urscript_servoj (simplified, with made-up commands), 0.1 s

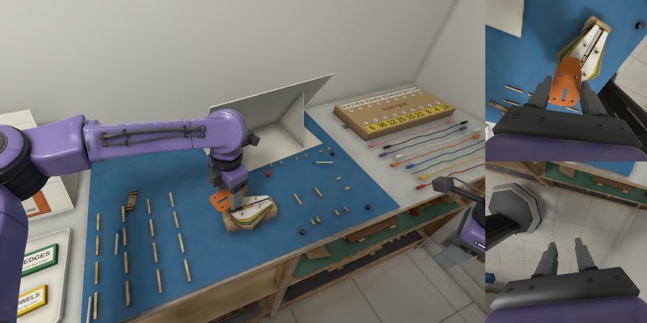R joints 145 103 45 128 39 131 -66, 359 -400 146, 0 0 -100, 74 -67 0, 35. L joints 104 28 75 98 -48 -98 -133, 486 63 127, -1 1 -100, -76 -64 0, 55. Torso joints 727. Base. Camera 131 5 624, 69 4 -72, 6 -100 0
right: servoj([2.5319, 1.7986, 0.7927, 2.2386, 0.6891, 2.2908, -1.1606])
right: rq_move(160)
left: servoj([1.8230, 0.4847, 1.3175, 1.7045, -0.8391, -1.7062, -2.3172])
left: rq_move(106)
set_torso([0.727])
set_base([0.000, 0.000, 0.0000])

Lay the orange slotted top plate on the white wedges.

right: servoj([2.5333, 1.7965, 0.7957, 2.2385, 0.6910, 2.2954, -1.1619])
left: servoj([1.7495, 0.3441, 1.3717, 1.5896, -0.8795, -1.7029, -2.5180])
left: rq_move(130)
set_torso([0.725])
set_base([0.000, 0.000, -0.0003])
